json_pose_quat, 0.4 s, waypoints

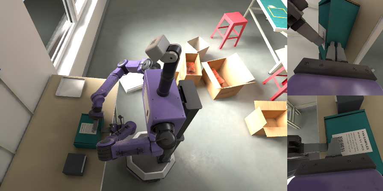R 456 -7 896, 15 69 -70, 98 -18 3, 0. L 408 0 857, 90 -16 -41, -40 7 -91, 8. Base. Camera 274 530 2061, -13 -55 -82, -99 12 7
{"right": {"position": [0.456, -0.007, 0.896], "rotation": [0.235, -0.704, -0.597, -0.304], "gripper": 0.000}, "left": {"position": [0.408, 0.000, 0.857], "rotation": [0.350, -0.542, 0.640, -0.417], "gripper": 0.008}, "base": [0.000, 0.000, 0.000]}

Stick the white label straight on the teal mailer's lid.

{"right": {"position": [0.455, -0.011, 0.917], "rotation": [0.239, -0.708, -0.592, -0.302], "gripper": 0.015}, "left": {"position": [0.408, 0.003, 0.862], "rotation": [0.347, -0.545, 0.640, -0.416], "gripper": 0.014}}
